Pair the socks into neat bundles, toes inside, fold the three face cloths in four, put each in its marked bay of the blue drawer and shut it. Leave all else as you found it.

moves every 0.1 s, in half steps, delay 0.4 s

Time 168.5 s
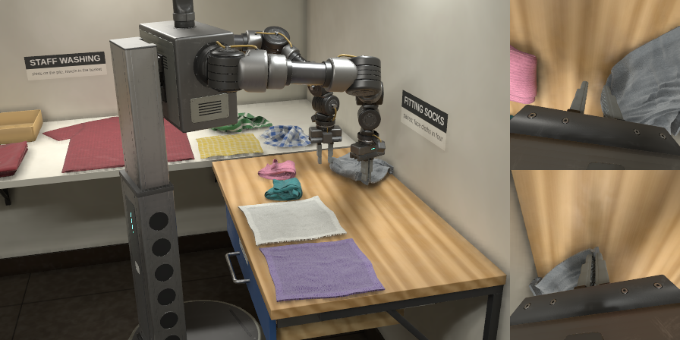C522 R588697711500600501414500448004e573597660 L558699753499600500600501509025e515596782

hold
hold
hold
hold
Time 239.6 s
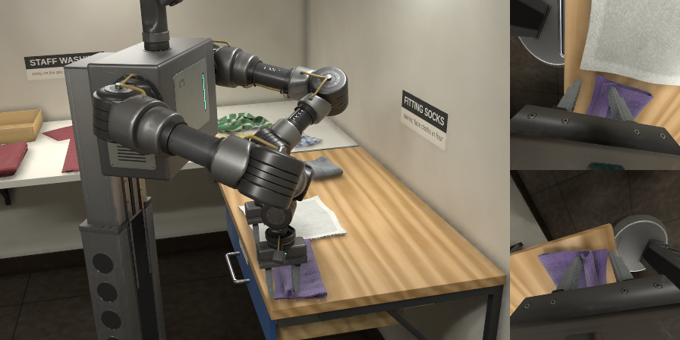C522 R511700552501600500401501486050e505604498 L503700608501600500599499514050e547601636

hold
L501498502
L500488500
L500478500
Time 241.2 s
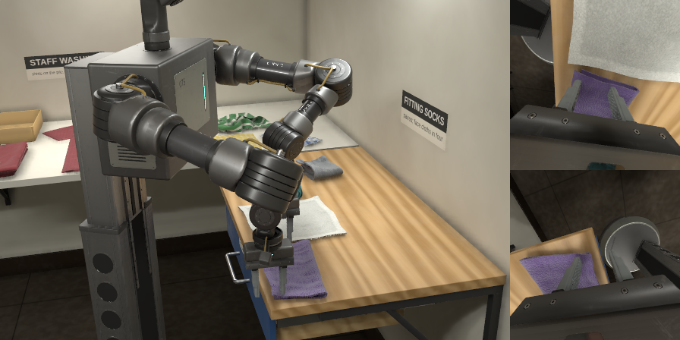C522 R502700551500600500401500486050e503605496 L510699609500600500599500514050e550598642

R500486500500496500500 L500492500
R500472500500492500500e508470503 L500478500
R503454503500484500500 L500456500
R506446504500476500500 L501440502500502500503
R506460504502468499500 L502438505494506501500
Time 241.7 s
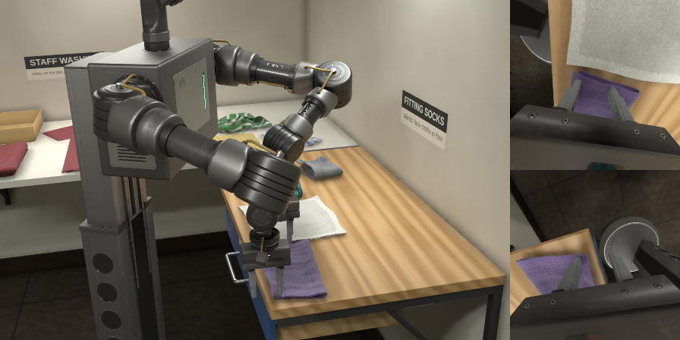C522 R501700551500600500401500485050e503605496 L510699609500600500599500514050e550598642

R507484501502464499497 L505450511486510502506
R507498501504462498500 L511462526481514502500
R511500504504462498500 L522470541478516501500
R511500504504464498500 L526476554480516500500e521488622
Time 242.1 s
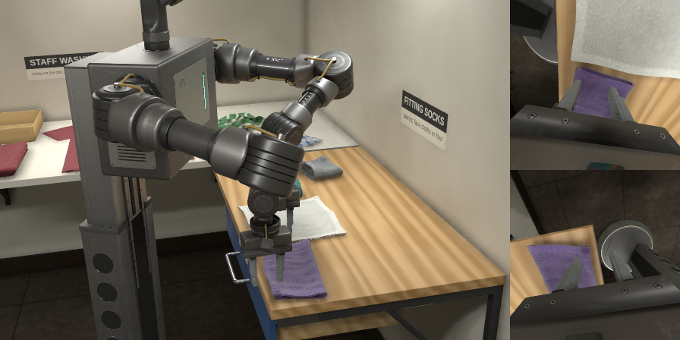C522 R502691551501600500405501470050e505596496 L510688609500600498599500512053e551589644

R512500503501464497500 L528482560483514501505
R514500503503464497500 L529486562486512502500
R514500503504464498500 L528488560487510501500
R514500503504462498500 L529490562487510501500
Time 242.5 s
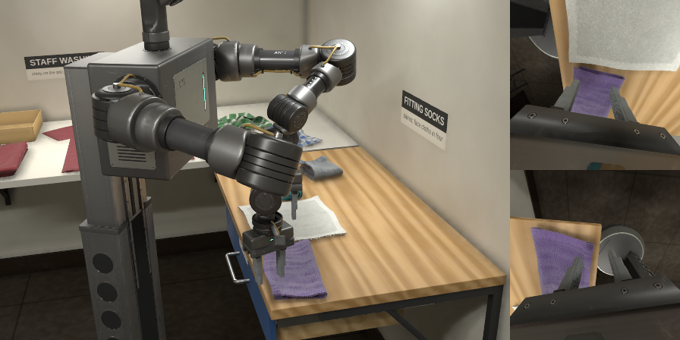C522 R504690552501600503416503446047e503596495 L514682617499599485600502502056e556586664

R516500502503462497497 L528492564489510500503
R518502501503464497500e498492496 L530494563489508500500
R519502503504464498496e499492498 L528494564491508500500
R520502502504462498500 L530496563491508500500
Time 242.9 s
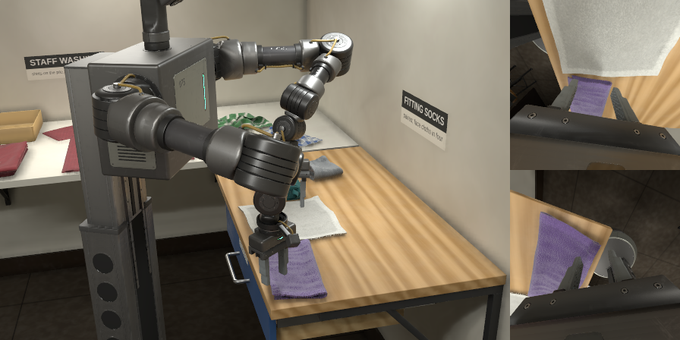C522 R507690552502600505433505426047e503596493 L520679629496597475600502494061e555586692

R520502502504462498500 L531496565491508500503
R522502501503464497500 L530496563491506500500
R523500503503464497500 L530496563492506501500
R525502502503462497500 L530498563492506501500e438494577
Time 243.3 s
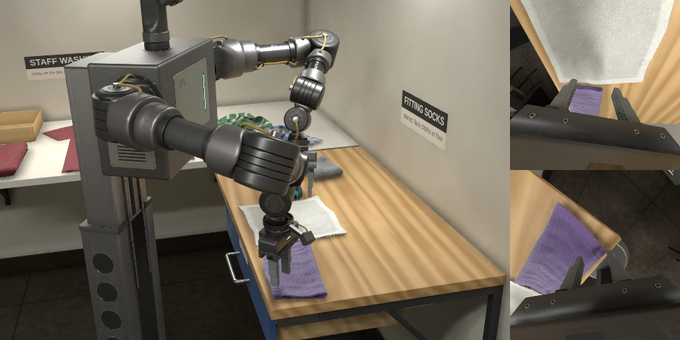C522 R511691553501600508455508411043e502595493 L526678642495595469599501488064e546588718

R527504501504462498497 L530498563491506500500
R529504501502464499500 L528498564493506499500
R527502501501464497500 L529498562494506501503
R520502502501472497500 L523498547494504501500
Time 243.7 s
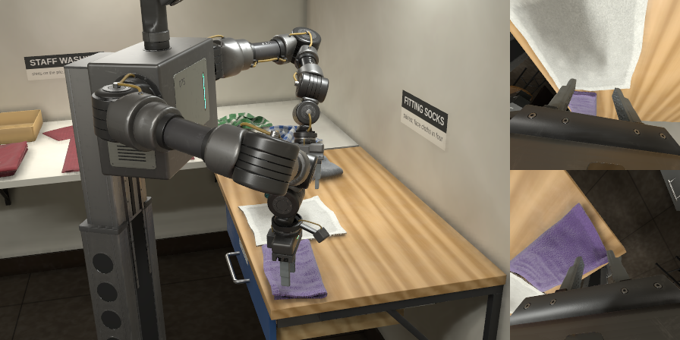C522 R515691553501599510479510403043e502595493 L532677655493593463599501483067e534588737

R513502501502482499500 L514500531
R506502499 L506500513
hold
hold
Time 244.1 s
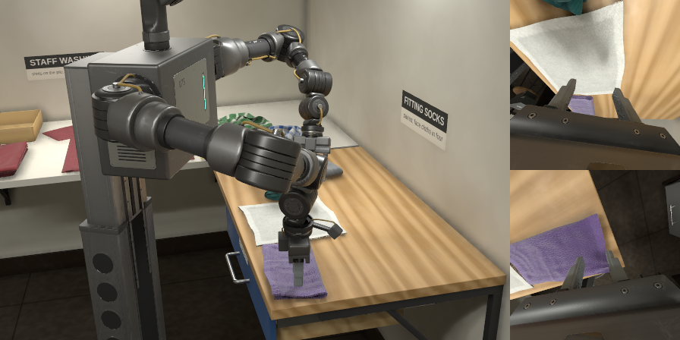C522 R521692554499599511503511401040e503595494 L538677667491591459598500479070e523588748

L500500500
hold
hold
hold
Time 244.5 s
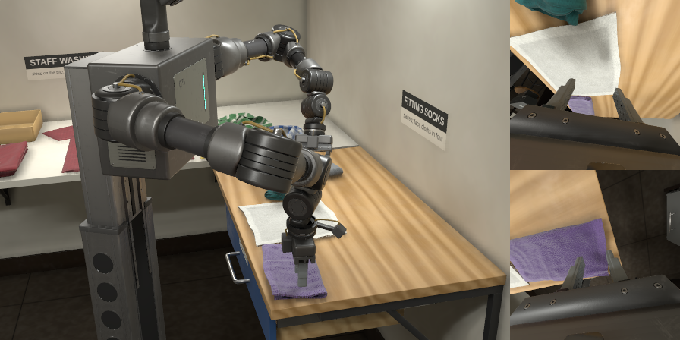C522 R521692553499599512507512401040e504595495 L539677669491591459598500479070e521588749

R500504500
R500508500
R500518500
R500526500
R497530499
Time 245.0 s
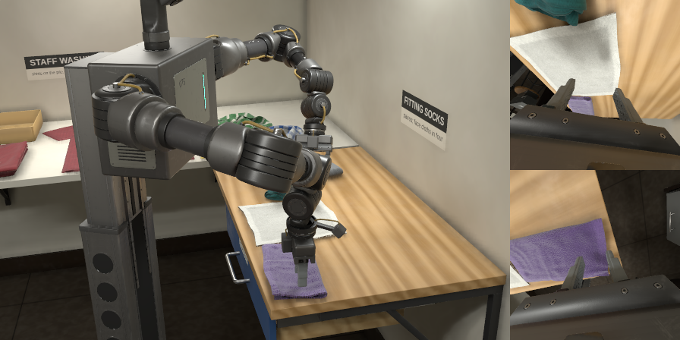C522 R521692554499599512507512401040e504595495 L539677669491591459598500479070e521588749

R500530500
R500530500
R500528500
R498522501
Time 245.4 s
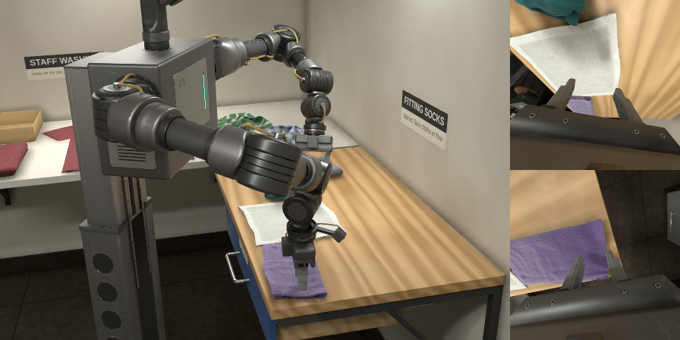C522 R521696554499599512506512401040e504598495 L539677669491591459598500479070e521588749

R500514500
hold
hold
hold
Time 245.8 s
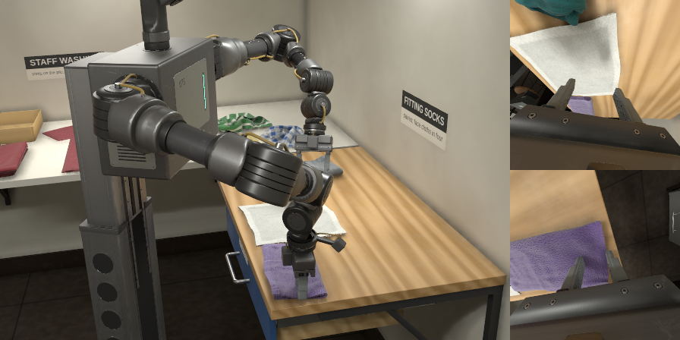C522 R521702553499599512506512401040e503603496 L539677669491591459598500479070e521588749

R499508503504500500493
R499508507506500499490
R498506510509500500490
R499506512509500500490
R498506510509500500490
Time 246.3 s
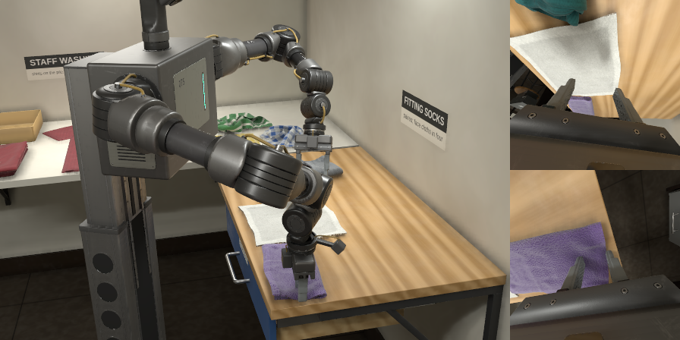C522 R521702554499599512507512401040e503603496 L538677669491591459598500479070e521588749

R499506512509500500490
R497504512510500502490
R499504512508500503490
R498502510507498501490
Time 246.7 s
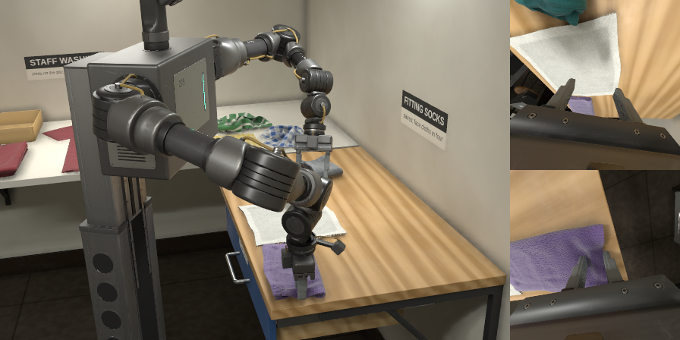C522 R521702555500599516506516402030e502604494 L538677669491591459598500479070e521588749

R499502507507500501490e495500493
R497502503506500499494
R498502501503500501494
R498502501500500500494
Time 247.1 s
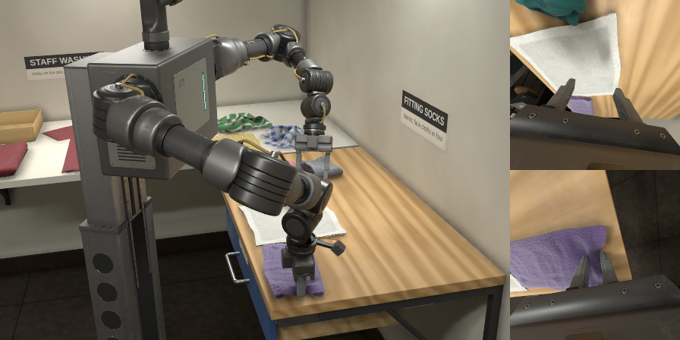C522 R521702557499598521506521402018e501605493 L538677669491591459598500479070e521588749

R501502502500500500495
R501502502500500500495
R500502500501500502495
hold
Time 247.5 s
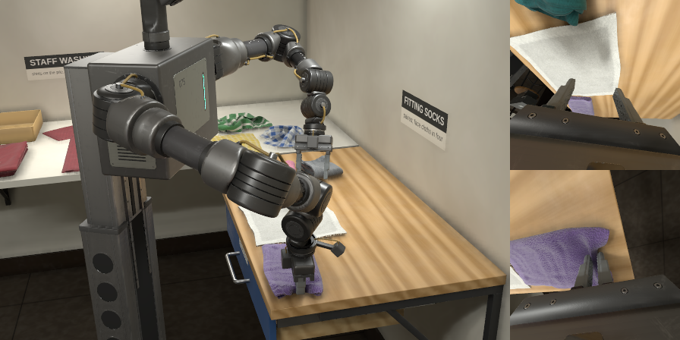C522 R521702557498597524506524403010e500604492 L538677669491591459598500479070e521588749

hold
hold
hold
hold
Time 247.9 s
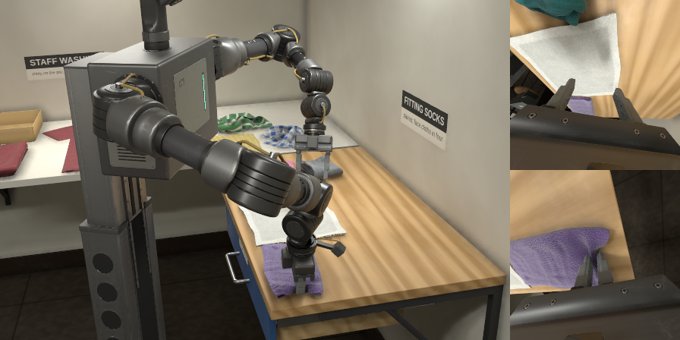C522 R521702557498597524506524403010e500604492 L538677669491591459598500479070e521588749

R499496503
R499488503497500499500
R499476507493500499500
R499464512491500500500
R498458516491500500500
R497460519491500500500
R497464523489500500500
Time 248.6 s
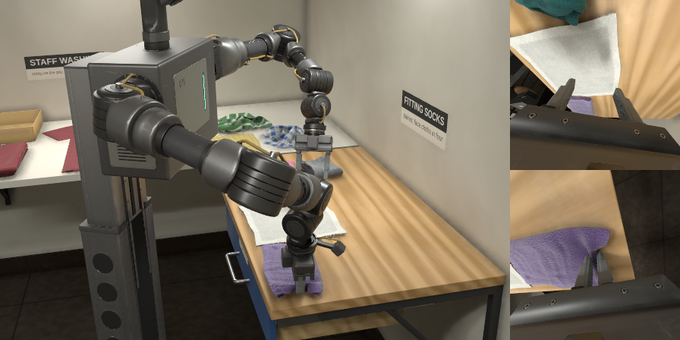C522 R521701558499597523506523403010e501603493 L539677669491591459598500479070e521588749

R497466528491500500500
R497470532491498500500
R497474534491500500500
R496476537491500500500
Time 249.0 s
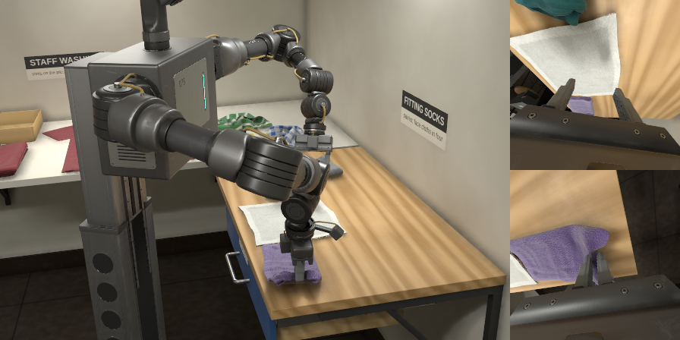C522 R521693561499599517506517402010e506597498 L539677669491591459598500479070e521588749

R495478539491500500500
R495482539492500501500e527478556
R495484539492500501500
R496486541493500499500
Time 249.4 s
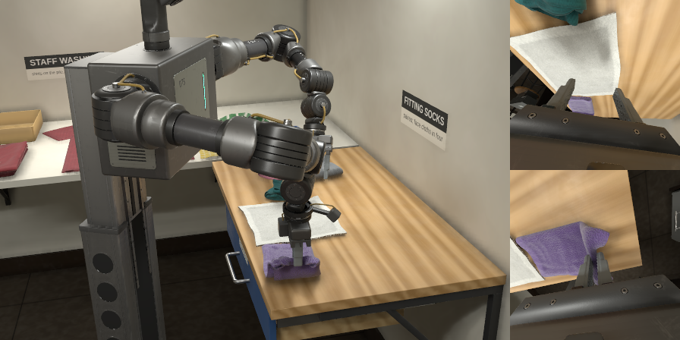C522 R520687568500599511506511401010e511592507 L539677669491591459598500479070e521588749

R494490542493500499500
R494494542493500499500
R497498543493500499500
R497502543491498500500
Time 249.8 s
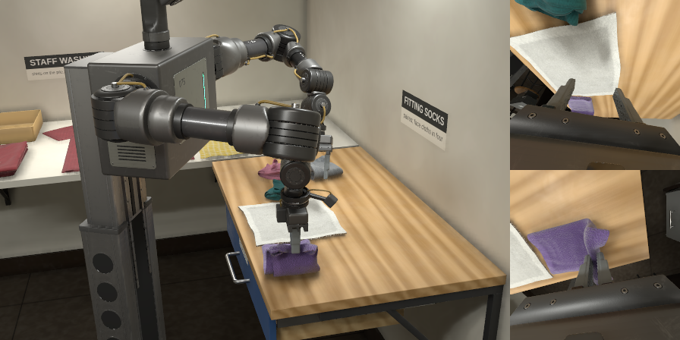C522 R519683576499600505506505400010e516589519 L539677669491591459598500479070e521588749

R495502544491500500500e515484574
R494504542491500500500e511476576
R495504544493500499500e508480573
R494510542493500499500
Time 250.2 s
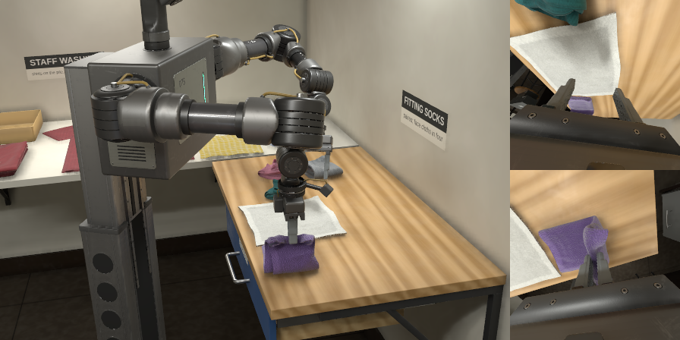C522 R518682584500600500506500400010e520588531 L539677669491591459598500479070e521588749

R497512538491500500500
R496522535491500500500
R496524535491500500500
R496530530490500498500
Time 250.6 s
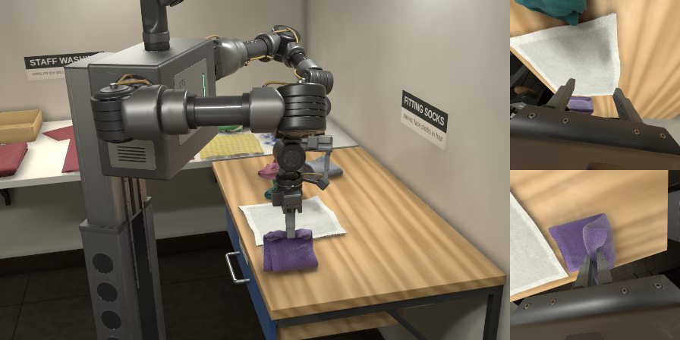C522 R517683593500600494507494400010e522585546 L539677669491591459598500479070e521588749

R498534525488500499500
R498538520488500499500
R498538516491500500500
R500530509493500499500
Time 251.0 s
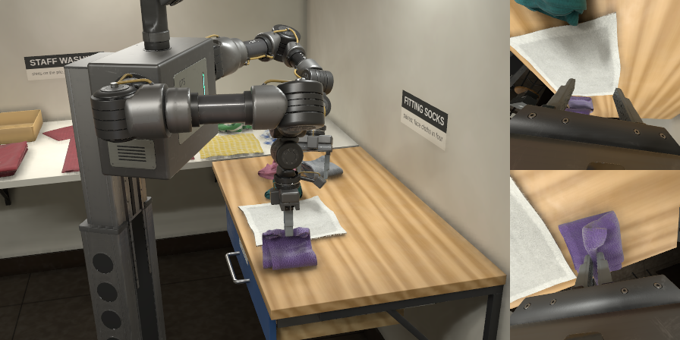C522 R517688601501599488506488401010e521589559 L539677669491591459598500479070e521588749

R499520503
hold
hold
hold
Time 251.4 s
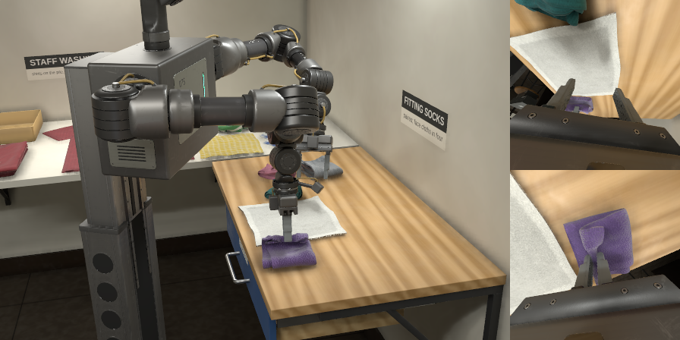C522 R516695604501598481506481402010e519595568 L539677669491591459598500479070e521588749

hold
R504502505504500500510
R508502509512500501519
R507502510514500503500
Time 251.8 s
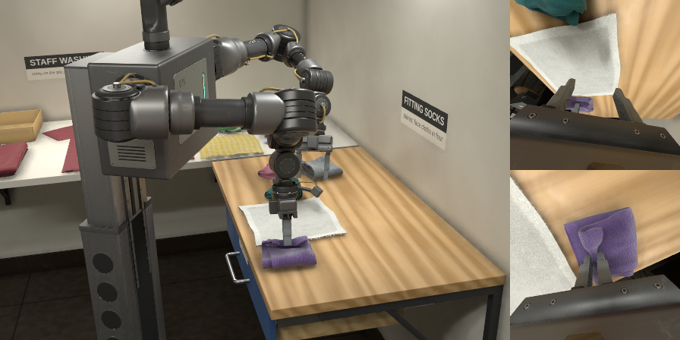C522 R516697605502598480506480402010e519596569 L539677669491591459598500479070e521588749

R502500510516500502529
R499500512515500500500
R499498512515500500531
R499498513515500500500
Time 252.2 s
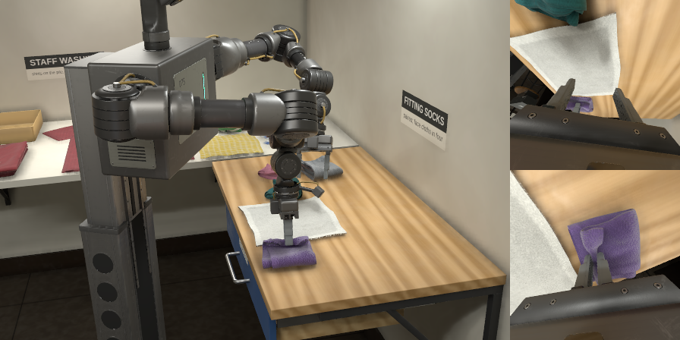C522 R517697606501599486506486401010e520596565 L539677669491591459598500479070e521588749

R500496511513500501500
R501498506509500500500
hold
R498500501
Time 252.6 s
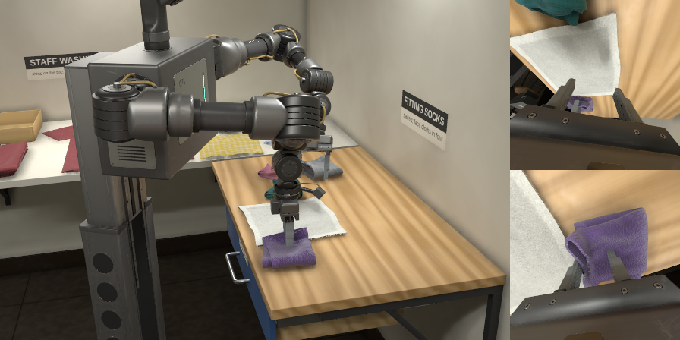C522 R517697609501600496506496400048e521597559 L539677669491591459598500479070e521588749

hold
hold
hold
R499500503
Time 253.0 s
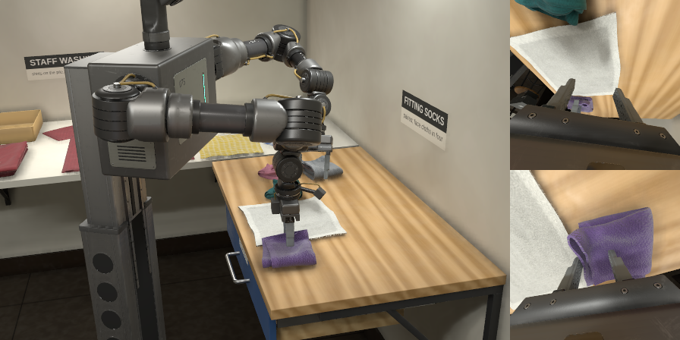C522 R517697609500600500506500400048e521597557 L539677669491591459598500479070e521588749

R499502507500500500506
R499502513
R498504520500498500507
R498502525e496514517
R497502523500500500500e496512517
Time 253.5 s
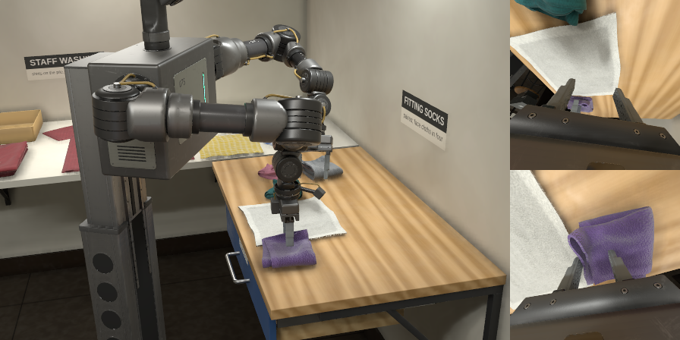C522 R517697610500600500506500400049e521597558 L539677669491591459598500479070e521588749

R499500522
R499500522
R499500518
R499498512500500500503
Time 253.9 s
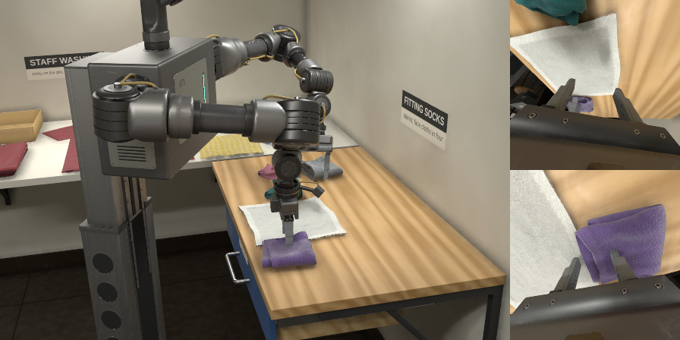C522 R517698615500600500507500400056e520599561 L539677669491591459598500479070e521588749

R499488507
R500472504
R502448504500504500500
R505432502500510500495
